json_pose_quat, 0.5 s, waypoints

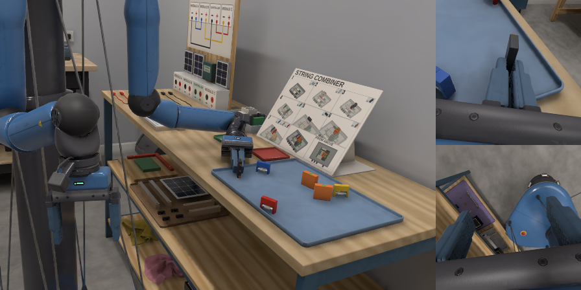R 359 -268 54, 11 -2 -99, -79 -61 -8, 94. L 381 284 25, 51 -79 -34, -84 -55 0, 9. Base. Camera 888 -737 472, -47 82 -32, 85 52 8
{"right": {"position": [0.359, -0.268, 0.054], "rotation": [0.015, -0.894, 0.444, -0.055], "gripper": 0.094}, "left": {"position": [0.381, 0.284, 0.025], "rotation": [0.274, 0.720, -0.389, 0.505], "gripper": 0.009}, "base": [0.000, 0.000, 0.000]}

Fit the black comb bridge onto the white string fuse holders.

{"left": {"position": [0.391, 0.358, 0.146], "rotation": [0.188, 0.753, -0.359, 0.518], "gripper": 0.000}}
